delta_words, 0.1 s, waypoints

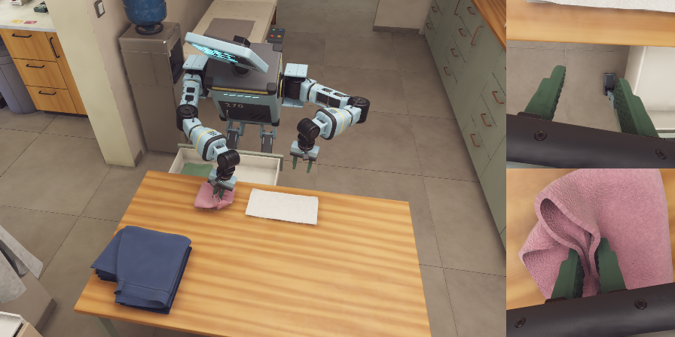R -158 1205 1080, -27 96 -8, -93 -24 26, 16. L 207 1118 1165, -5 100 -3, -94 -4 34, 52. Base. Camera 2033, 0 69 72, 100 0 0

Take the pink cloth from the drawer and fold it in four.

R right 7 down 3 near 2 tipright 1 open 7 L near 1 tipleft 1 B500500500
